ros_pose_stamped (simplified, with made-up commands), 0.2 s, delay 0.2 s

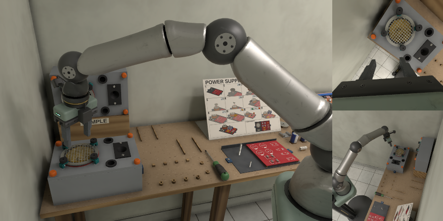R 720 89 264, 14 -5 -99, -26 -97 1, 60. Base. Camera 295 597 670, 26 -85 -45, -95 -31 4
pose: {position: {x: 0.7199, y: 0.0886, z: 0.2636}, orientation: {x: 0.989, y: -0.130, z: 0.074, w: 0.017}}
gripper: {position: 0.0601}
base: {forward: 0.0000, left: 0.0000, turn_left: 0.000}

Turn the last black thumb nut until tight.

pose: {position: {x: 0.6678, y: 0.1265, z: 0.2583}, orientation: {x: 0.995, y: -0.104, z: 0.004, w: 0.002}}
base: {forward: -0.0001, left: 0.0000, turn_left: 0.000}
